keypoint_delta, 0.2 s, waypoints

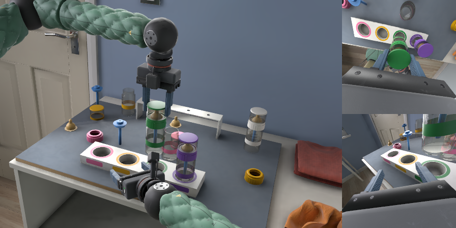R -83 601 808, -47 22 85, 88 0 48, 86. L -12 427 864, 0 100 0, 92 0 -39, 55. Base. Camera 675, 3 45 89, 100 -6 0

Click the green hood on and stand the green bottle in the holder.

R500500500 L504535502492499508509499497 B500500500
